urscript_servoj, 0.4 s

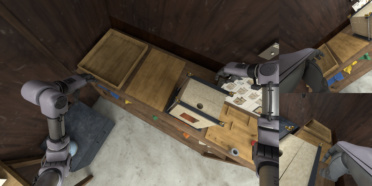R joints 22 44 93 70 -86 -38, 527 -444 344, 0 0 -100, 70 71 0, 9, tips 15 29 125, 22 63 126, 5 43 75, -11 40 66, -27 38 60. L joints 9 20 131 36 -100 -8, 450 270 361, 0 1 -100, -86 50 0, 96, tips 15 25 117, 27 -118 116, 5 -119 117, -17 -119 114, -42 -113 95. Torso joints 786. Base. Head 0 68. Camera 216 0 934, 37 0 -93, 0 -100 0
servoj([0.3883, 0.7763, 1.6292, 1.2169, -1.5016, -0.6661]) # right
rq_move(231) # right
set_thumb([0.015, 0.029, 0.125]) # right
set_index([0.022, 0.063, 0.126]) # right
set_middle([0.005, 0.043, 0.075]) # right
set_ring([-0.011, 0.040, 0.066]) # right
set_little([-0.027, 0.038, 0.060]) # right
servoj([0.1547, 0.3432, 2.2942, 0.6219, -1.7529, -0.1383]) # left
rq_move(0) # left
set_thumb([0.015, 0.025, 0.117]) # left
set_index([0.027, -0.118, 0.116]) # left
set_middle([0.005, -0.119, 0.117]) # left
set_ring([-0.017, -0.119, 0.114]) # left
set_little([-0.042, -0.113, 0.095]) # left
set_torso([0.786])
set_base([0.000, 0.000, 0.0000])
set_head([-0.0014, 1.1950])

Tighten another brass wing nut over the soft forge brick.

servoj([0.6482, 0.4447, 1.4291, 1.0002, -1.7621, -0.9527]) # right
set_ring([-0.011, 0.040, 0.067]) # right
servoj([0.1539, 0.3460, 2.2938, 0.6259, -1.7498, -0.1357]) # left
set_index([0.028, -0.119, 0.116]) # left
set_middle([0.005, -0.120, 0.118]) # left
set_little([-0.042, -0.114, 0.094]) # left
set_base([0.000, 0.000, 0.0004])
